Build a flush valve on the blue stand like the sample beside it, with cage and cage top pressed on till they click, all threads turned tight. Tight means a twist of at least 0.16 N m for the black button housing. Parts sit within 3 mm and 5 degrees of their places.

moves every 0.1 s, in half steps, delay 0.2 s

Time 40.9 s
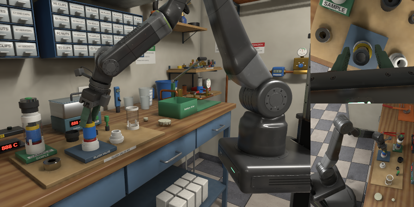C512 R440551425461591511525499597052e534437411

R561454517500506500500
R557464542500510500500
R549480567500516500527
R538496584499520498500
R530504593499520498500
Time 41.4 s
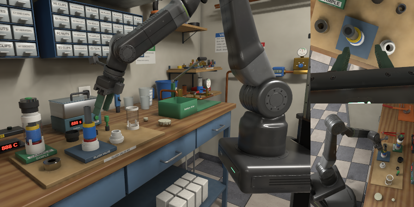C512 R454541431461591513531499595052e549430415

R527508597500520500500
R527510597500522500500
R529510596500522500500
R527508597500520500500
R527508597502520499500
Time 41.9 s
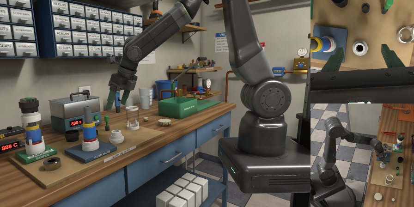C512 R462542457465592519549500587079e550430423

R527508597502520499500
R527508592500520500500
R526508586500520500500
R522506570502516499500
R515502549502510499500
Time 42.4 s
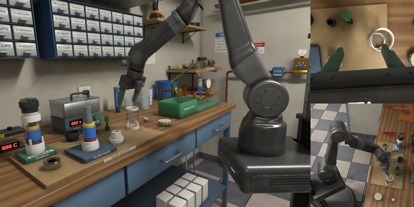C512 R469545483470592525565501576079e547432433

R508500523500506500500
hold
hold
hold
R502498499
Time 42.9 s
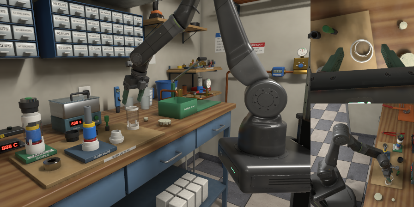C512 R472546492472592527570500571079e546433435

R502500499
R504514495
R504530491
R502538492
R503540496
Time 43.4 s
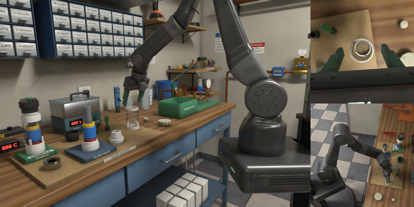C512 R472549491472592527570500571079e544434436

R504534498
R502526499
R502514499
hold
hold
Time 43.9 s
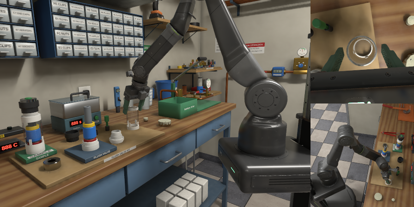C512 R472558491472592527570500571079e539436438

R501498497500500500468
R501498497
hold
hold
hold
hold
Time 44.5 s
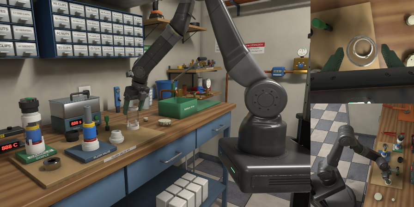C512 R472558491472592527570500571060e539436438

hold
hold
R501472497
R498444492500498500500
R490426469500492500500
R479420448500488500500
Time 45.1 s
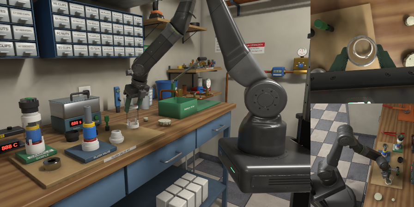C512 R472552490472592527570500572057e543434436

R469424430500486500500
R465430421500482500500
R464434420500480500500
R464436420500482500500
R464434420500482500500
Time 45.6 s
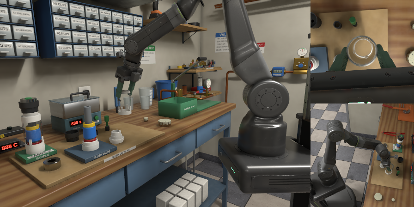C512 R463532472469592523558500581057e552429426

R464434420498482501500
R465434419498482501500
R465436419500480500500
R463436418500480500500
R463442418498482501500
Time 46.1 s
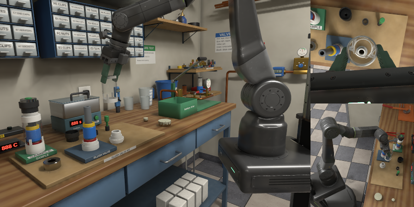C512 R453515450465592517543499590057e557427419

R464464415498482501500
R464488415500482500500
R469508430500484500500
R479516452499488503500
R490512478
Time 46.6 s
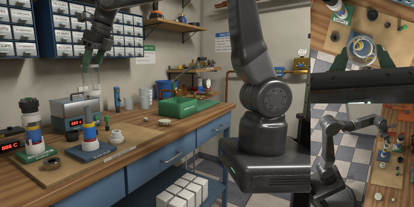C512 R443508428463592511528499596057e553428414

R499502494500498500500
R503498501
hold
R503502501
R503518501
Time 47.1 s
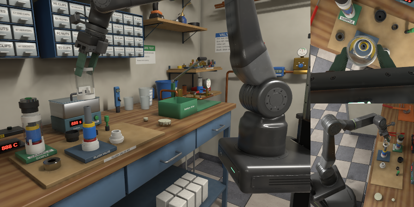C512 R441509425462592510525500597057e552429413

R501534502
R501540502
R503542501
R503550501
R503558501
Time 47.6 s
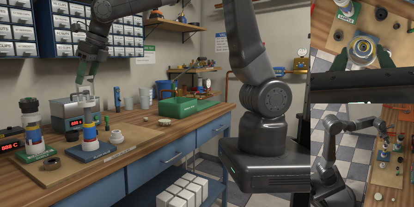C512 R441518425462592510525500597057e549430413

R502566499
R504572498
R503572501
R503568501
R503556501
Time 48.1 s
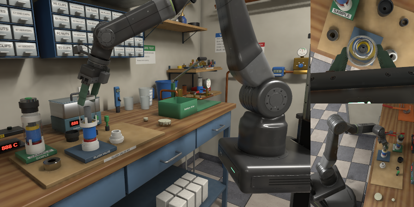C512 R441537425462592510525500597057e541434412

R504540500
R503528501
R502522499
R502520499
R503520501
